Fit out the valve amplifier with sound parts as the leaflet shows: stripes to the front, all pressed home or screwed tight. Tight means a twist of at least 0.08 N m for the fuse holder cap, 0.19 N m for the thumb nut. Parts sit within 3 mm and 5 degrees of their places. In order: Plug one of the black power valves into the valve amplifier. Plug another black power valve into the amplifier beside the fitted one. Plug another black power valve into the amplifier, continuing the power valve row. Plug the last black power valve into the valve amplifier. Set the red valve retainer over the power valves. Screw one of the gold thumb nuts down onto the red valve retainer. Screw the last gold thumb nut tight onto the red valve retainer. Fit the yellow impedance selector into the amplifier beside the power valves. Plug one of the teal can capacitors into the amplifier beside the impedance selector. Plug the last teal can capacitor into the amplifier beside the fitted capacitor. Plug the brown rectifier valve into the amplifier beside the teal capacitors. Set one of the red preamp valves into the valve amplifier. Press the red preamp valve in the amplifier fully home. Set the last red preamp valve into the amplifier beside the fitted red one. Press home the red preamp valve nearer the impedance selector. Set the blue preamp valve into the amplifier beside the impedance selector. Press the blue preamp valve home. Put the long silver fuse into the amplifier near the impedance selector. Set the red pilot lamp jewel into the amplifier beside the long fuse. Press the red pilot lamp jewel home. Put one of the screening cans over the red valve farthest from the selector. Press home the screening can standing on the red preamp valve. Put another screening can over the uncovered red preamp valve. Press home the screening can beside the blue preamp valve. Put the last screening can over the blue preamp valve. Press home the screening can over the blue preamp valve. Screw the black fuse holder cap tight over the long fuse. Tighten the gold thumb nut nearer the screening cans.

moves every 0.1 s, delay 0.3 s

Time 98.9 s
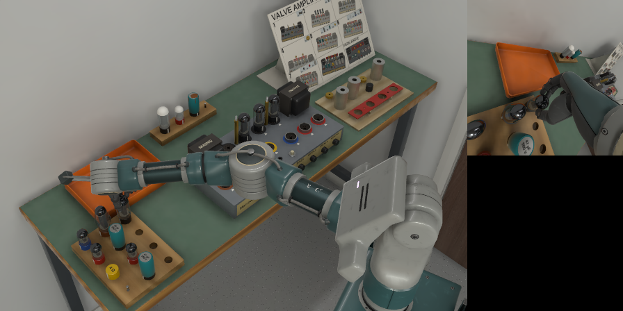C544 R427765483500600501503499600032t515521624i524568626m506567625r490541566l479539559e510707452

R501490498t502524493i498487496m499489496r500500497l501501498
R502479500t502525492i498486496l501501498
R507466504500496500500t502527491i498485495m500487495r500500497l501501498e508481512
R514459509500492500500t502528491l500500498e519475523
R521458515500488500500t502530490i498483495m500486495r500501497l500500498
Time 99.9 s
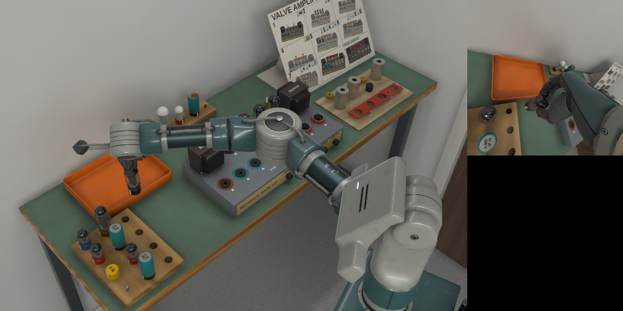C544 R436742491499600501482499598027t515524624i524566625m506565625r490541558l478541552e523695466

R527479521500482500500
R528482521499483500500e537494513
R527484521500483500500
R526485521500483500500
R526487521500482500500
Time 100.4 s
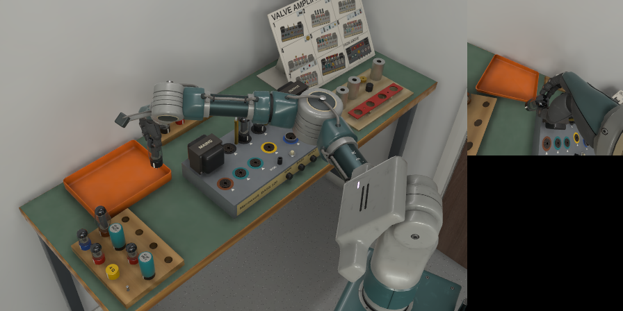C544 R451730504499600501451499587027t515524624i524566625m505565625r490542556l478542551e545692478

R527489521500482500500
R528491521500483500500
R527493521500483500500
R527495521500482500500
R526497521500482501500
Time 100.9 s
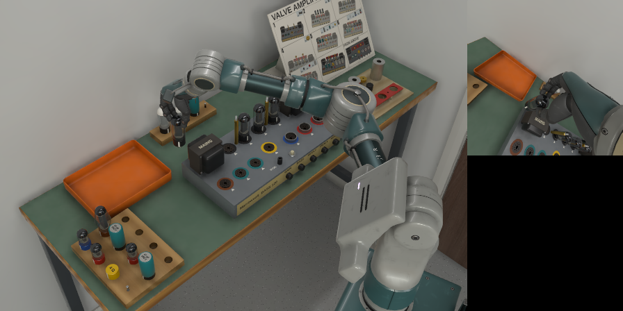C544 R465724516499600500425499567027t515524624i524566625m505565625r490542556l478542551e562691483

R527500521500483501500e515503501
R527503521500483500500e509503501
R527507521501482500500e506503501
R527514520501482500500
R526523520500483500500
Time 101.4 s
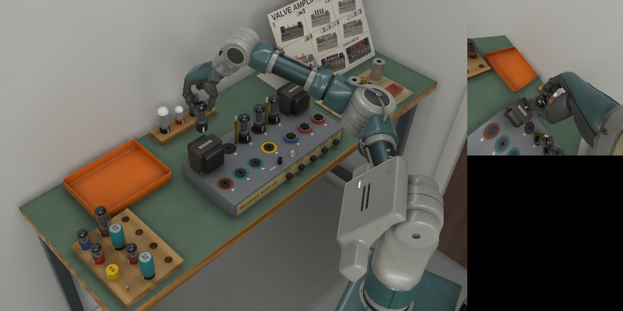C544 R478723528499600500409499542027t515524624i524566625m505565625r490542556l478542551e573693484

R524533519500484500500
R518541514501488500500
R512543508501492500500
R506536502
R502525499
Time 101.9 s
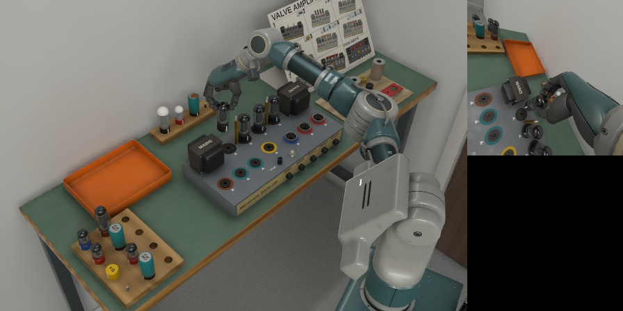C544 R492735541498600500400498510027t515524624i524566625m505565625r490542556l478542551e575697485

R501512497
hold
hold
hold
R500499499
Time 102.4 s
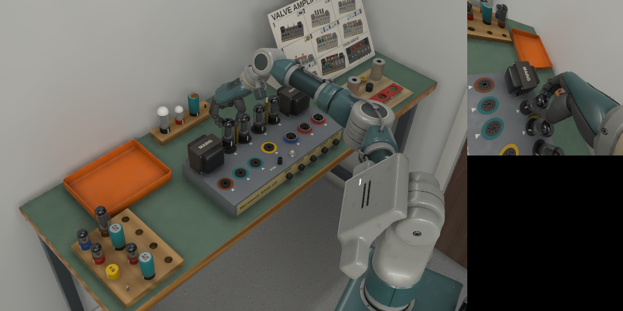C544 R494750543499600500400499505027t515524624i524566625m505565625r490542556l478542551e575704484

hold
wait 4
R500498497
hold
hold
hold
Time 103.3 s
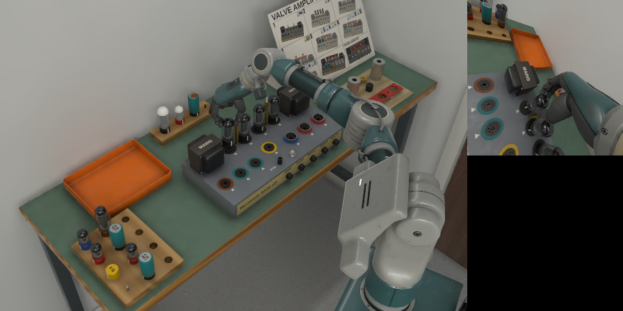C544 R494750543499600500400499505027t515524624i524566625m505565625r490542556l478542551e575704484

R501499498500500499500
R501500498499499497500
R500502498499499497500
R500503497
R501504498
R501503498
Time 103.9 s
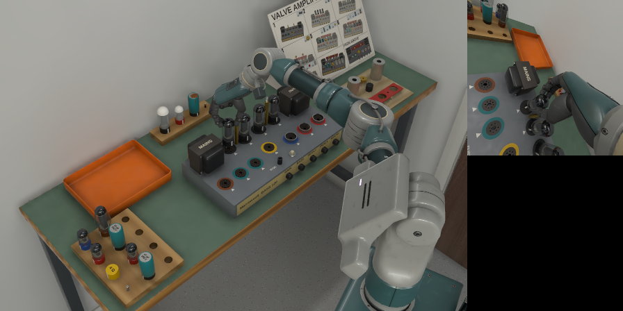C544 R495750543501600500400501504027t515524624i524566625m505565625r490542556l478542551e574704484

R501503498
R500504498
R501503498
hold
hold
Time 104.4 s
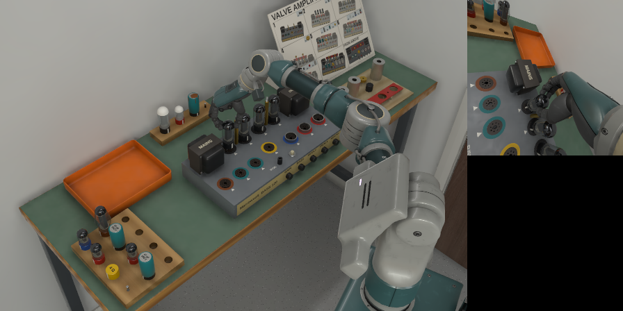C544 R494752542502600499400502504027t515524624i524566625m505565625r490542556l478542551e573704484

hold
R500499498500502500500
R500500498500503500500
R501501498
R501503498501501500500
R501507498
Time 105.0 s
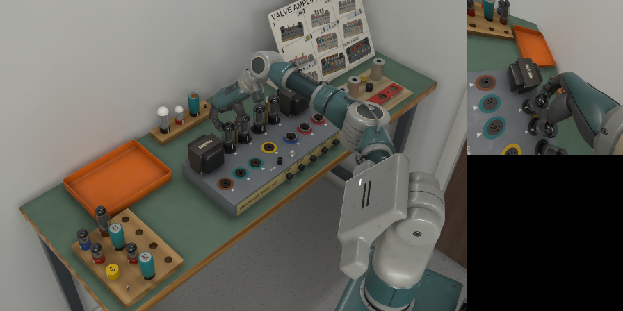C544 R494753542502600499400502504027t515524624i524566625m505565625r490542556l478542551e573705484

R501510498
R501515498
R501519498
R501519499
hold
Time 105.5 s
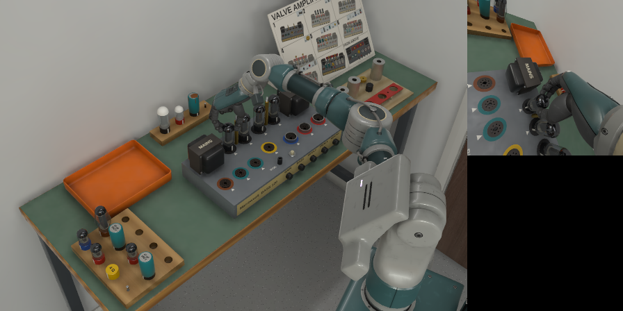C544 R494755542501600500400501507027t515524624i524566625m505565625r490542556l478542551e574706484

hold
R501509498t503527492i498487497m500489496r500501499
R501502498t501510498i499496499m500496499r500501500
R501500498t500499500i500501500m501500500r500499500e500496501
R501498498t500499500m500501500r500499500
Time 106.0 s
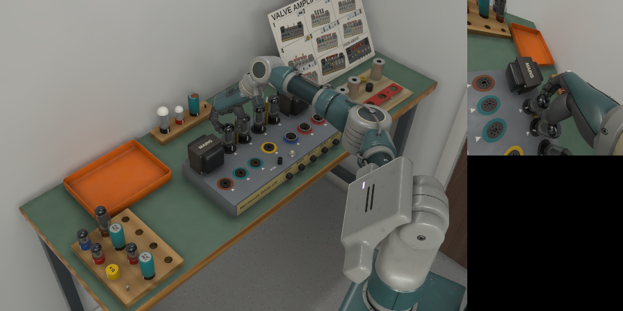C544 R494756542500600501400500508026t514524624i524565625m505564624r490542556l478542551e573706484

R501493498t500499500i500502500m500502500
R501486497t500499500i500502500m500502500
R501476497t500496499i500506500m500506500r500500502l500499501
R501469497i500507500m501508500r500499504l500500503
R500460498t501497500m501507501l500499503
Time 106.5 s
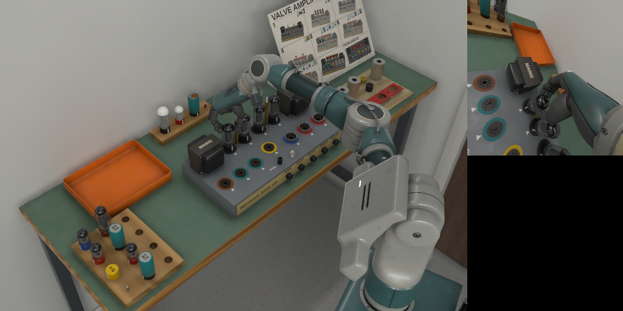C544 R494755543502600500400502507031t514521625i524568625m505567625r490542556l478542551e574705484

R500454498t501499500r500499506l501497504
R500452498t501501500l501498505
R500454498t500501500r500500504l500500503
R501463499r500500502l500501503e489482498
R501475498r500500502l500500502
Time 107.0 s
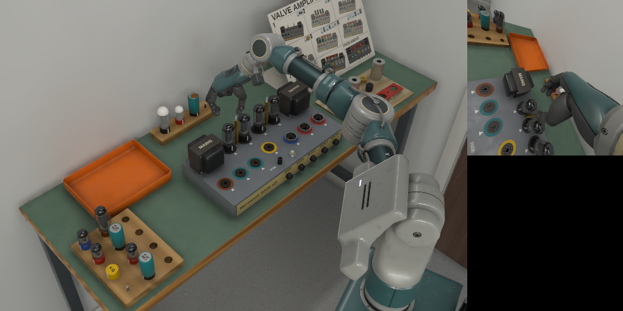C544 R494737542502600500400502507043t515517624i524575625m506575625r490541561l478540555e573699484

R501487498
hold
hold
hold
hold
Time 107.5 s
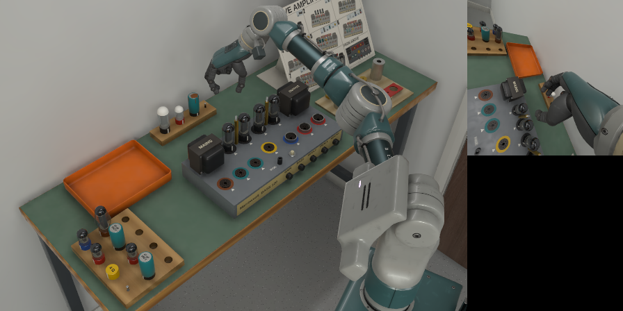C544 R494721542502600500400502507042t515518624i524575625m506575625r490540565l478539559e570691484

hold
R501500498
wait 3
B500499500
B501495499
B501490498
B502484496
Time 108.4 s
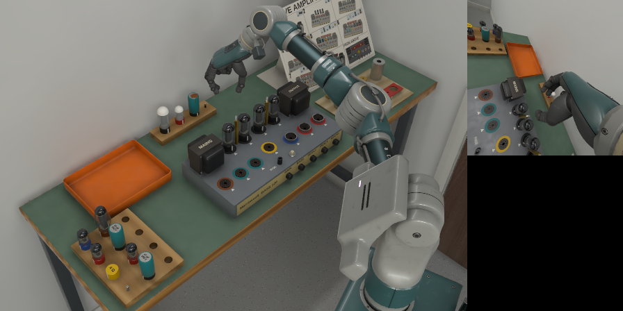C544 R494721542502600500400502507042t515518624i524575625m506575625r490540566l478539560e570691484

B502479495
B503474494
B503470494
R500499497 B503466493
B503463492
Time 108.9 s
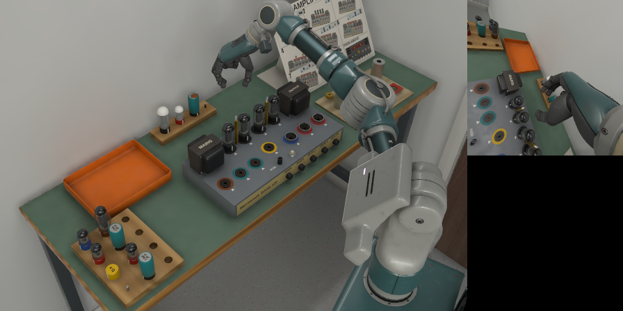C544 R499721549502600500400502508042t515518624i524575625m506575625r490540566l478539560e573691490

B504460491
B504457490
B505455490
B505453489
B505452489
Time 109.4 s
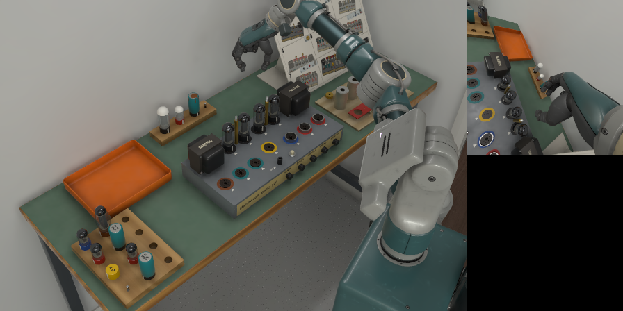C544 R512721568502600500401502511042t515518624i524575625m506575625r490540566l478539560e585692507

B504452489
B504452490
B505453490
B505454490
B504456490
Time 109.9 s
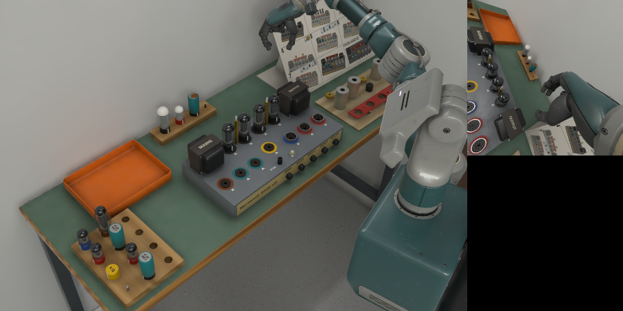C544 R533721596502600499401502515042t515518624i524575625m506575625r490540566l478539560e601692530

B504458490
B504461491
B504465492
B503469493
B503473494
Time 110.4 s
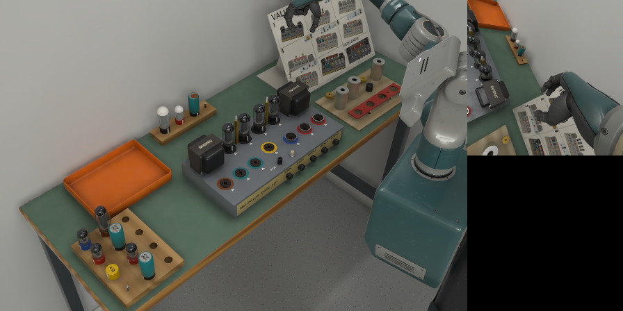C544 R551721620502600499402502519042t515518624i524575625m506575625r490540566l478539560e618691551

B502478495
B502482496
B501487497
B501493499
hold
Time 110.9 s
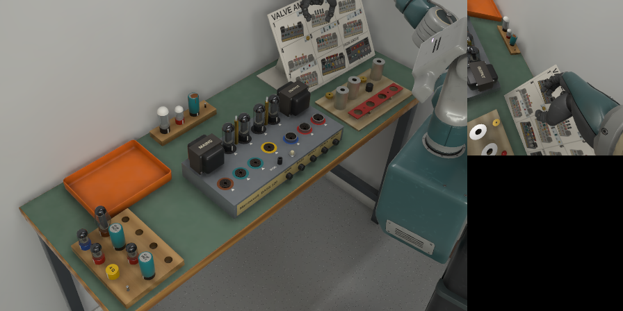C544 R563721634502600499402502521042t515518624i524575625m506575625r490540566l478539560e629691565

hold
hold
hold
hold
hold
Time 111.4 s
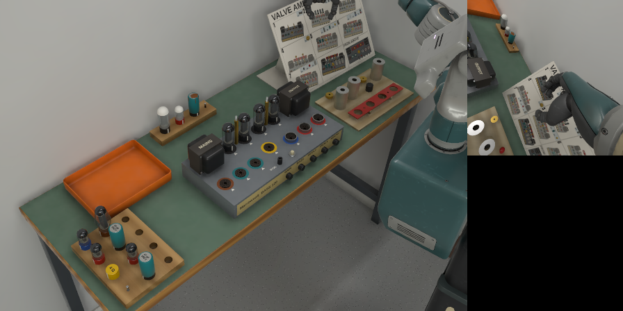C544 R565721636502600499402502522042t515518624i524575625m506575625r490540566l478539560e632691568

hold
R504495495500501500500t500499500i499502500m500502500
R510492493500503500500t500495500i499505500m500505500
R521499488501508500500
R531510483501511500500
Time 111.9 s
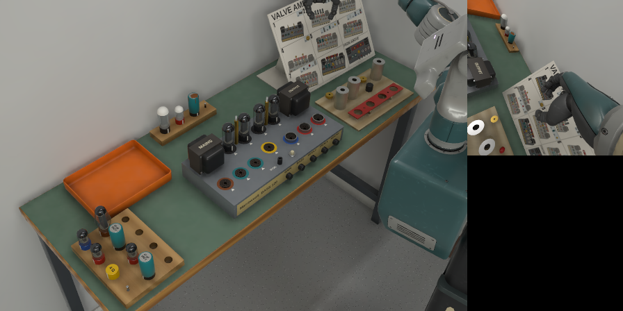C544 R565721636502600499402502522042t515518624i524575625m506575625r490540566l478539560e631692568

R538521479500513501500
R539528478500514501500
R538532478500514500500
R536534479501513500500
R534536480501513501500
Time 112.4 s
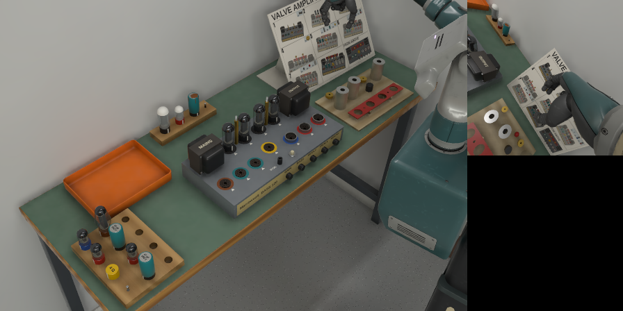C544 R578724630501600500407501536052t515513624i523580625m506580625r490540566l478539560e652695564

R534537481500512501500
R533538482500511500500
R531540482500511500500e526499478
R528543483500511500500e522498480
R526544485500510500500e516497484
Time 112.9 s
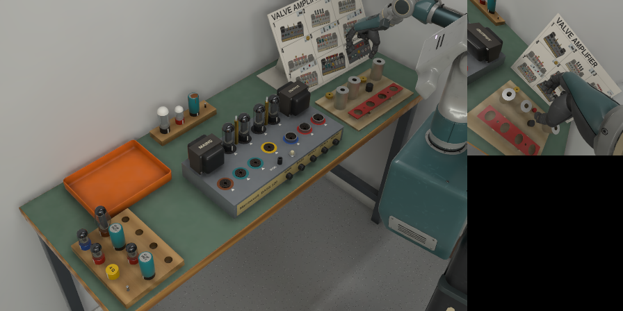C544 R598743621500600501419500558052t515513624i523580625m506580625r490540566l478539560e677698551

R522545488500508500500e509498491
R517546490500506500500
R509538494501503500500
R504527497
R500513498
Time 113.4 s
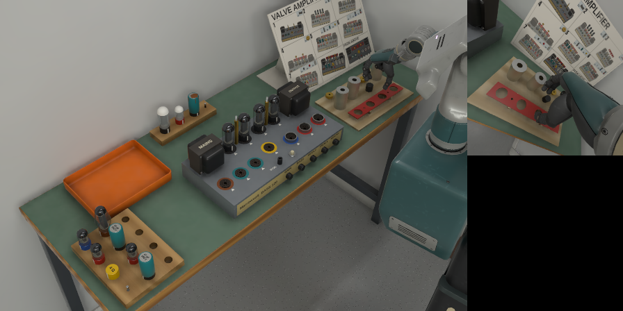C544 R614769613500600501432499573052t515513624i523580625m506580625r490540566l478539560e688696541

R499503498
hold
hold
hold
hold
R499499499
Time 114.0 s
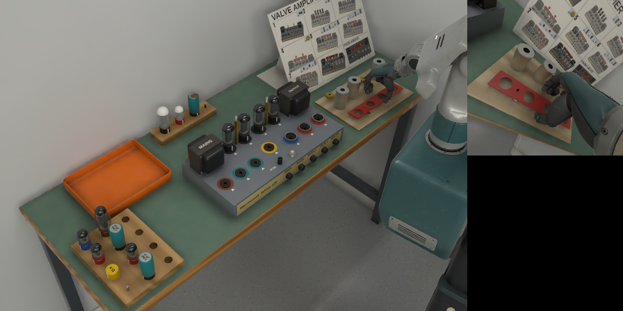C544 R615779612500600502433499574052t515513624i523580625m506580625r490540566l478539560e686696543

R499499500
hold
hold
R500499498
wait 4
R501504498t500506500i500495500m500495499
R501509497499500500500m500495499
R501512498m500495500
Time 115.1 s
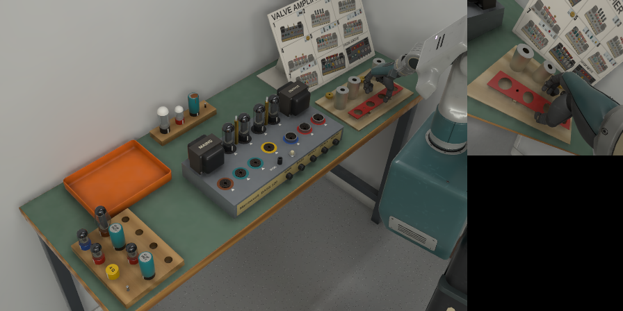C544 R615779612500600502433499574052t515513624i523580625m506580625r490540566l478539560e686696543

R500511498t500504500i500496500m500496500
R499507498t500503500i500496500m500496500
Rt500499500m501500500
Rt500503500i501500500m500499500
Rt501511498i500498499m500497499r500500498l501500498
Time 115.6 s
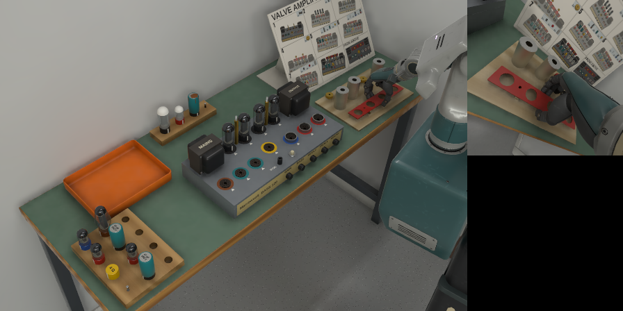C544 R616784612500600501433500574041t515519624i523575625m506575625r490540566l478539560e685697544

Rt502518497i499494499m499493498r500500497
Ri499493499m500492498l501501497
Rt501516497i499491499m500491498r500500497
Rr500500497l501500498
R500499498l500500498
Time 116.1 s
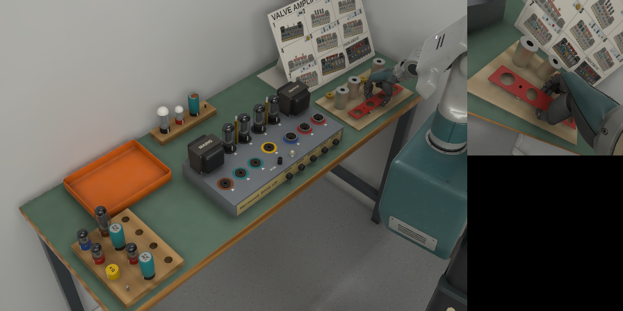C544 R616784612500600501433500574038t515521624i524574625m506574625r490540564l479539558e685697544

R500496498r500500497l500500498
R500493499
R499492499r500500497l500501498
R499491498
R498485497
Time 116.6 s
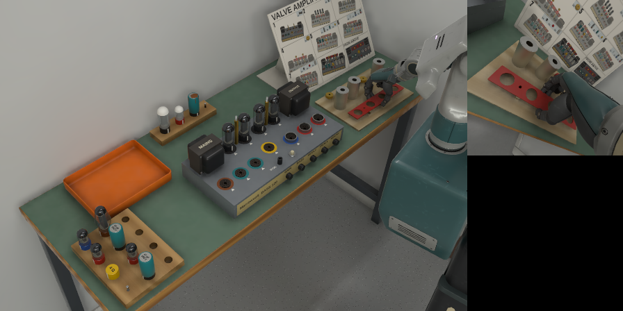C544 R616783612501600501433500574037t515521624i523573625m507573625r491540560l479540554e685697544

R494478496r499501499l500501498
R484469491
R474464486500499500500
R465464482r500501499
R460468480
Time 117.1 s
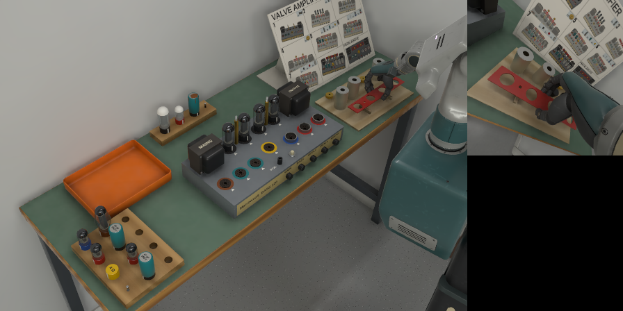C544 R614775611500600501433500574037t515521624i523573625m507573625r490541557l478541552e687696542

R457472478
R457475477r500502499
R456476477500499500500
R455478477
R454480477
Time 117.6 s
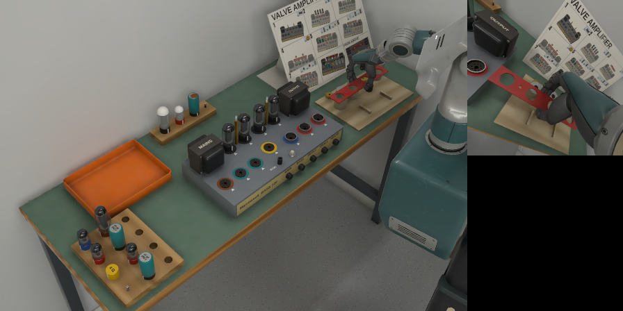C544 R594758601500600501432499574037t515521624i523573625m507573625r490542556l478542551e684696545

R454481476
R454482476500499500500
R454483476
R454485475
R453486475
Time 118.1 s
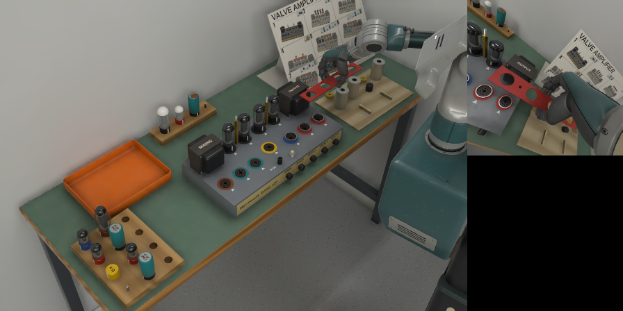C544 R572748590500600501432500573037t515521624i523573625m507573625r490543556l478542551e670699556

R453487475
R453488475500499500500
R452490476
R452492475
R452495475501499501500
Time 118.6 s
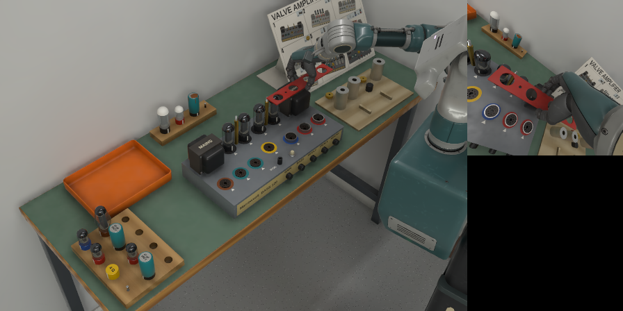C544 R544740575500600500431500573037t515521624i523573625m507573625r490543556l478542551e646701566

R453499475
R459506478
R467512482e468482497
R481516489t500516496
R493514495500500501500
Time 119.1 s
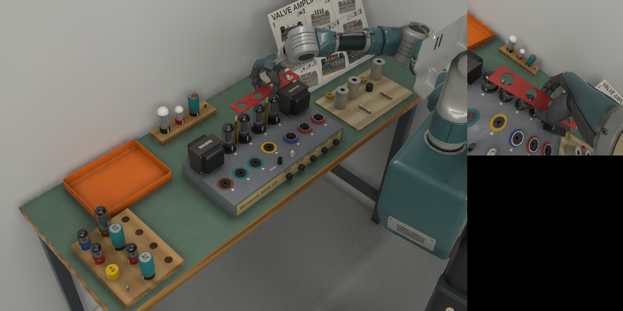C544 R518738562500600501430499571037t515521624i523573625m507573625r490543556l478542551e617703568

R500511498
hold
hold
R500499498
hold
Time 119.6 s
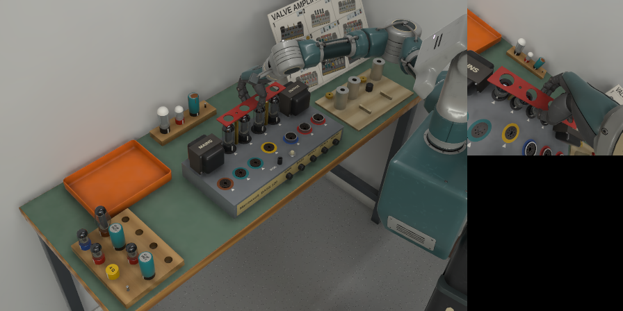C544 R511745558499600501430499571037t515521624i523573625m507573625r490543556l478542551e608700566

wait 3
R500501499500501501500
R500503499
R501504499500501501500
R501505499
R500506498
R500506498
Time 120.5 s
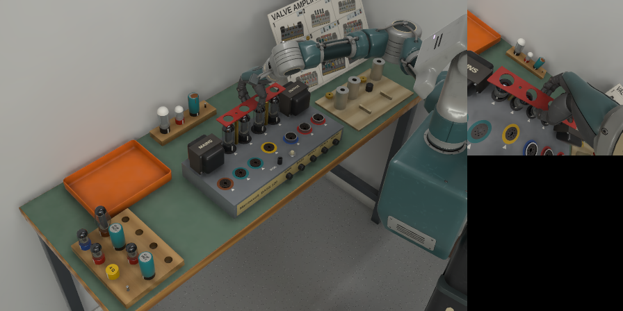C544 R511746559498600500431499572037t514521624i523573625m507573625r490543556l478542551e608701566

hold
hold
hold
hold
hold
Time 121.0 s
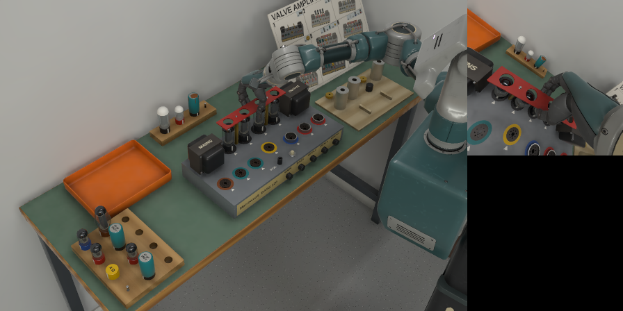C544 R511748559498600500431498572037t514521624i523573625m507573625r490543556l478542551e609702566

hold
R500500499501500501500
R500501499
R500503499
R500504498t502516497
R500505498
R500505498
R500504499
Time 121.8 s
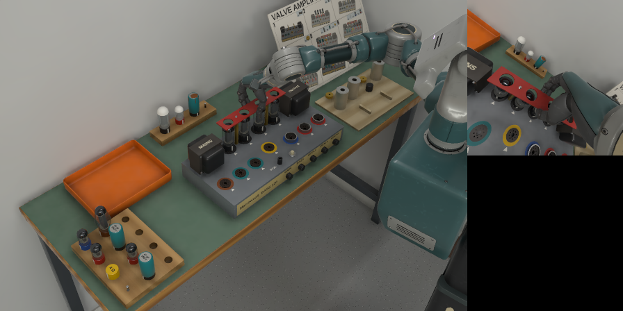C544 R511749559497600501431497572037t514521624i523573625m507573625r490543556l478542551e609703566

hold
hold
Rt501512498i499494499m500494498
R501499498t500504500i500498500m500498500
Rt500499500i500501500m500501500
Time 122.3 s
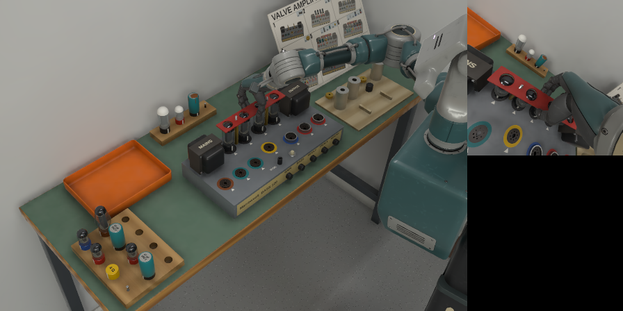C544 R511752559497600501431497572037t515521624i523573625m507573625r490543556l478542551e609704566

R500498499t500499500i500501500
R500494499t500498500i500502500m500502500
R501488499t500498500i500503500m500502500
R505482502t500495500i500506500m500506500r500499501l500499501
R510479507501499500500i500505500r500499502l501498503
R522483517500497500500r500498506l501498505e528490504
R534489526500495500500r500499504e544494504
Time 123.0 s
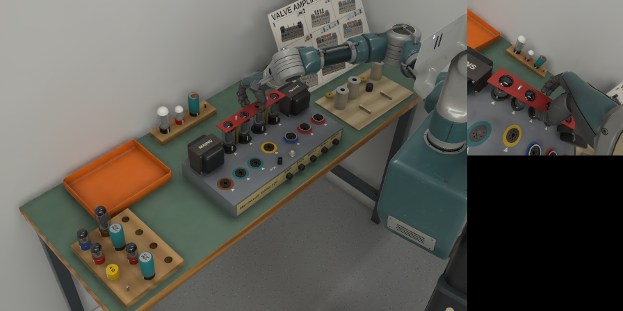C544 R511749559497600501431497572042t515518624i523575625m507575625r490543556l478542551e609703566

R542495532500494500500r500499507e552497502
R543500533500494499500r500499505l500500502
R542503533500494499500r500499503
R542505533500494500500r500500502l500500502
R543508533500494500500l500500502
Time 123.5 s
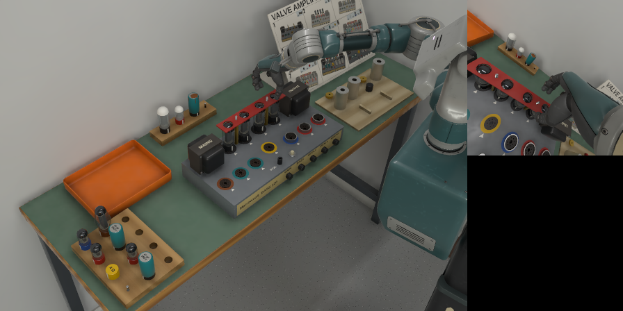C544 R522742568497600501427497569052t515514624i523580625m507580625r490541561l479539556e626699568

R543509533500495499500
R542510533500495499500
R542510533500494500500
R542512533501494500500
R542513532501494500500
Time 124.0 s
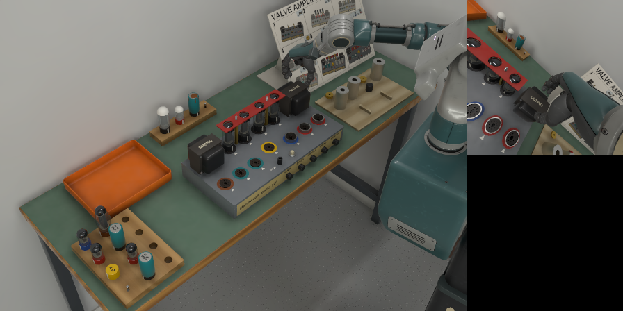C544 R548746590498600501420498559052t515513624i523580625m507580625r490541566l478539559e650700564

R541514532500494499500
R541514533500495499500
R541515532501495500500
R541517531501494500500
R541518531500494500500
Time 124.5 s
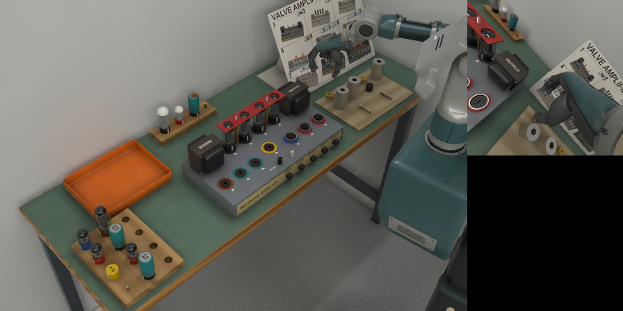C544 R570753609499600501413498550052t515513624i523580625m507580625r490541566l478539559e665701559

R540519532500494499500
R539521531501494499500e492503505
R537523529501495500500e487504508
R534526527501495500500
R530530522501496499500
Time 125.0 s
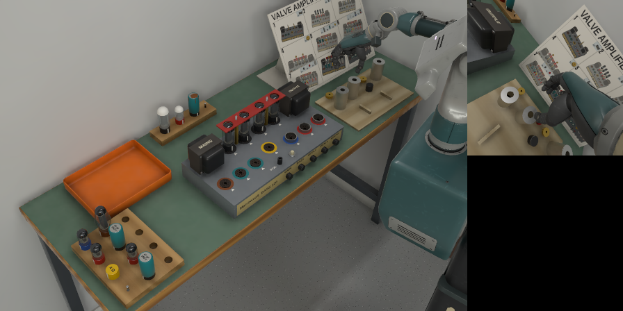C544 R590761625499600501409499542052t515513624i523580625m507580625r490541566l478539559e667702557

R519528513501497499500
R508522505
R502511500
hold
R500499498
